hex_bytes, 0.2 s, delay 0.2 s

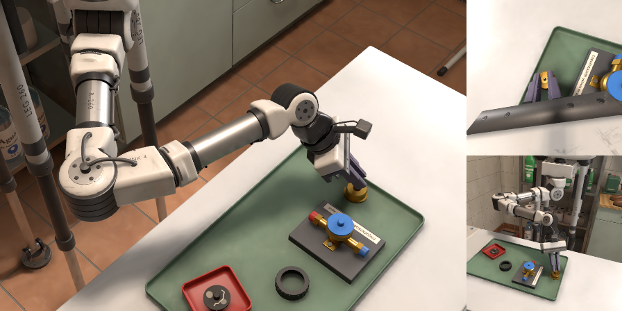R 246 956 757, 61 79 -8, -12 0 -99, 14. Camera 1010, 1 76 65, 100 -1 0

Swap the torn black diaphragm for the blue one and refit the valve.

81A8027D5800800800FFA
